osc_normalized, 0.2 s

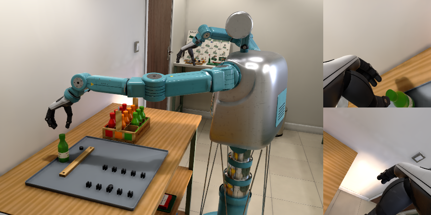R 493 -244 323, 0 0 -100, 100 0 0, 96, tips 15 -12 123, 21 106 124, 4 106 125. L 570 660 174, 0 -1 -100, -86 -52 0, 35, tips 15 -22 124, 21 -72 125, 4 -72 126. Base. Camera -379 1369 664, 51 -79 -33, -83 -55 4

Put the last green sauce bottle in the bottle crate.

[0.000, 0.000, 0.000, 0.000, 0.000, 0.000, -1.00, 0.000, 0.000, 0.000, 0.000, 0.000, 0.000, 0.000, 0.000, 0.000, -0.002, -0.004, -0.144, 0.000, 0.000, 0.000, 0.39, -0.001, -0.024, 0.000, 0.000, 0.019, 0.000, 0.000, 0.032, 0.000, 0.000, 0.000, 0.000]
